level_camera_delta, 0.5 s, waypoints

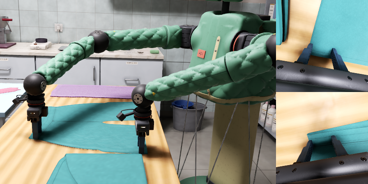R -397 560 1251, 0 100 0, -6 0 100, 51. L 33 561 1156, 0 100 1, -6 -1 100, 51. Base. Camera 1375, 1 28 96, 100 -4 0

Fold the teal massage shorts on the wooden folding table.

R500503505500500500484 L500503505499501500484 B500500500
